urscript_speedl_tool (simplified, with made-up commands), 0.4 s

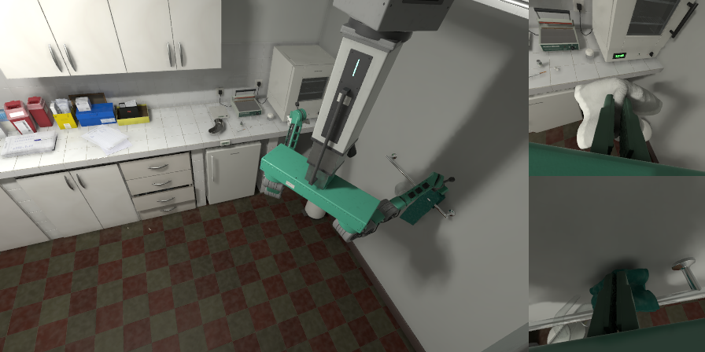R 1322 1168 1123, 72 64 28, 36 0 -93, 3. L 371 1071 1680, 11 55 83, 99 0 -13, 9. Base. Camera 1512, 9 72 69, 99 -12 0

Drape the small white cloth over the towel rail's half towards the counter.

right: speedl(in_tool([-0.085, 0.002, 0.088, -0.01, -0.12, -0.02]), a=5)
right: rq_move(255)
left: speedl(in_tool([0.000, 0.000, 0.000, 0.00, 0.00, 0.00]), a=5)
left: rq_move(244)
set_base([0.000, 0.000, 0.000])
